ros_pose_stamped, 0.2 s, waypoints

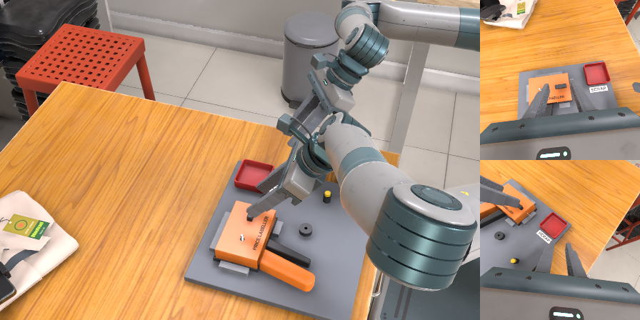R 543 107 104, 45 33 -83, 59 -81 0, 28. L 544 308 111, 57 3 -82, 6 -100 0, 54. Camera 283 1009 1006, 27 -63 -72, -93 -38 -2
right_pose: {position: {x: 0.5429, y: 0.1070, z: 0.1039}, orientation: {x: -0.909, y: -0.296, z: -0.279, w: 0.090}}
right_gripper: {position: 0.0275}
left_pose: {position: {x: 0.5443, y: 0.3080, z: 0.1110}, orientation: {x: -0.954, y: -0.031, z: -0.298, w: 0.008}}
left_gripper: {position: 0.0537}

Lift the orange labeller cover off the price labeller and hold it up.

right_pose: {position: {x: 0.5426, y: 0.1072, z: 0.1041}, orientation: {x: -0.909, y: -0.296, z: -0.279, w: 0.090}}
left_pose: {position: {x: 0.5444, y: 0.3084, z: 0.1104}, orientation: {x: -0.954, y: -0.031, z: -0.299, w: 0.008}}
